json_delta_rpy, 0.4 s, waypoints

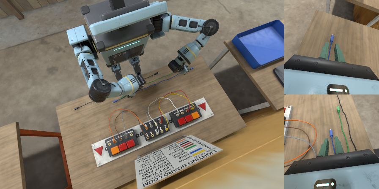R 330 -160 913, 1 -77 -64, -100 -1 0, 20. L 322 433 912, -1 76 -65, 100 2 1, 20. Base. Camera 689 -137 1885, -30 13 -95, 40 91 0

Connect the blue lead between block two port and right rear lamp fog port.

{"right": {"position": {"x": 3.7, "y": -48.0, "z": -33.0}, "rotation": {"roll": 0.1, "pitch": 0.0, "yaw": 0.0}}, "left": {"position": {"x": 1.6, "y": 47.9, "z": -32.3}, "rotation": {"roll": 0.0, "pitch": 0.4, "yaw": -1.2}}}
